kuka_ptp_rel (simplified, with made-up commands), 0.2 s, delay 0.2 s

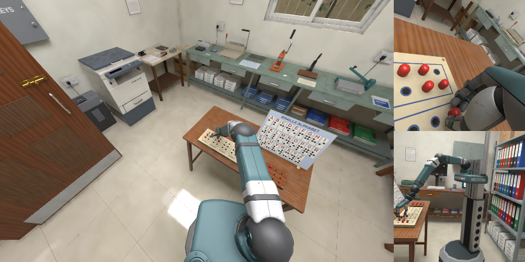R joints -13 80 66 -3 0, 726 165 42, 0 0 -100, 98 21 0, 16, tips 15 31 124, 22 62 125, 4 63 125. Torso joints 795. Base. Camera 14 190 962, 62 14 -78, 22 -98 0

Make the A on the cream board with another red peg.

PTP_REL {A1 0.09, A2 -2.86, A3 2.64, A4 0.22, A5 -0.07}
GRIP(18.1)
